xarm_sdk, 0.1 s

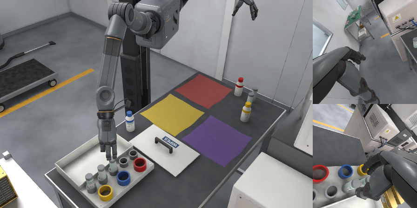R 213 -823 169, -5 -1 -100, 51 -86 -2, 48, tips 17 15 124, 26 79 125, 6 79 124, -13 40 67. L 478 267 360, -1 0 -100, -100 0 1, 96, tips 17 13 122, 29 -106 123, 6 -107 125, -18 -107 121. Base. Camera 701 -1469 1039, -32 71 -63, 91 41 0
right.set_servo_cartesian([213.2, -822.7, 168.7, -178.9, 2.4, 30.6])
right.set_gripper_position(422)
right.move_thumb(16.9, 14.9, 123.7)
right.move_index(26.5, 79.0, 124.7)
right.move_middle(5.6, 79.2, 124.5)
right.move_ring(-13.1, 40.3, 66.5)
left.set_servo_cartesian([477.9, 266.6, 359.7, 179.6, -0.3, -90.1])
left.set_gripper_position(850)
left.move_thumb(16.9, 12.7, 122.0)
left.move_index(29.1, -106.0, 123.5)
left.move_middle(5.6, -107.0, 124.6)
left.move_ring(-18.0, -107.0, 121.0)
base.move(0.0, 0.0, 0.0)

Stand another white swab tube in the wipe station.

right.set_servo_cartesian([240.0, -799.1, 192.7, -178.7, 1.9, 33.3])
right.set_gripper_position(425)
right.move_thumb(17.0, 15.1, 123.7)
right.move_index(26.2, 79.3, 124.7)
right.move_middle(5.6, 79.4, 124.4)
right.move_ring(-13.3, 40.4, 66.1)
left.set_servo_cartesian([478.3, 266.7, 359.5, 179.6, -0.3, -90.1])
